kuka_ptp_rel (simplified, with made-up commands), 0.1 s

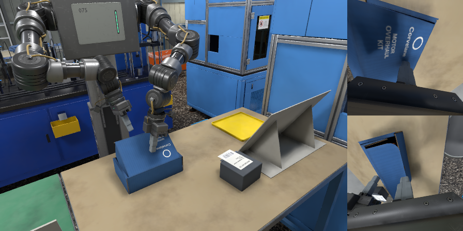R joints 67 10 -100 109 -70 -45 84, 420 -1 168, 30 24 -92, -94 -9 -33, 0. L joints 71 8 -98 65 -61 -7 60, 562 43 129, 4 -21 -98, 100 9 2, 0. Torso joints 927. Base. Camera 1286 -211 633, -81 39 -43, 45 89 -4

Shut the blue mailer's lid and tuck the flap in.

R: PTP_REL {A1 -0.83, A2 0.05, A3 0.12, A4 -2.21, A5 2.02, A6 0.14, A7 -2.62}
R: GRIP(0.1)
L: PTP_REL {A1 -0.01, A2 -0.07, A3 -0.04, A4 0.06, A5 0.01, A6 -0.04, A7 -0.12}
